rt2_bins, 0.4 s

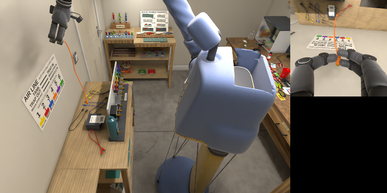R 783 178 1663, 40 13 -91, -30 95 0, 0, tips 0 -14 160, 15 5 163, -15 13 162. Base. Camera 143 859 2076, 21 -70 -69, -96 -28 0

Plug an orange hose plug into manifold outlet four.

0 128 128 128 128 128 128 255 128 128 128 128 128 128 128 128 128 128 128 128
